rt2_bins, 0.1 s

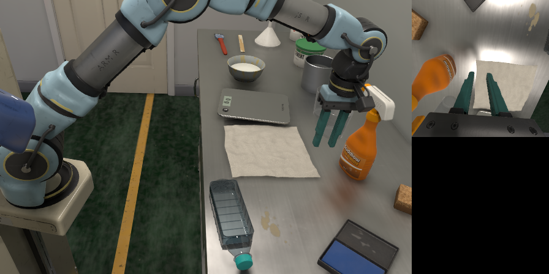R 386 -715 109, -1 3 -100, -24 97 3, 26. Camera -289 -537 589, 79 12 -61, 18 -98 5

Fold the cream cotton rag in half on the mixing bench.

0 128 127 128 128 128 128 171
